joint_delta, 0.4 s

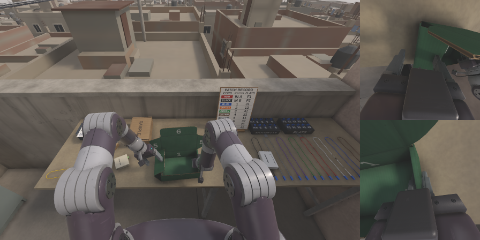R joints -11 50 31 97 7 -30 -1, 504 -117 24, 54 4 -84, 8 -100 0, 14. L joints 6 38 33 83 44 35 -40, 469 141 99, 2 -40 -91, 7 -91 40, 75. Torso joints 784. Base. Camera 22 0 844, 72 -1 -69, -1 -100 0

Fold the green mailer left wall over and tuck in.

R501520509487497467503496 L426533487496464432590489 T499 B500500500
